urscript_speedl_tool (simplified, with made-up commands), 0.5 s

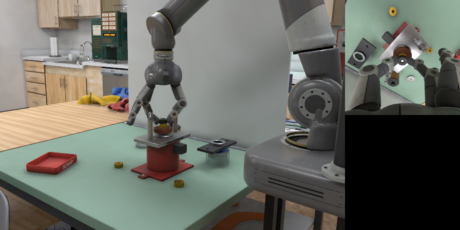R -27 245 1063, 0 100 0, -100 0 -5, 19, tips 0 -23 175, 30 99 175, 0 20 177, -30 97 175. Camera 415, 0 22 98, 100 -1 0

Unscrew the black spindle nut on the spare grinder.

speedl(in_tool([0.000, 0.000, -0.002, 0.01, 0.01, -0.22]), a=5)
rq_move(206)
set_thumb([0.000, -0.029, 0.007])
set_index([0.000, 0.000, 0.000])
set_middle([0.000, 0.040, 0.011])
set_ring([0.000, 0.002, -0.003])
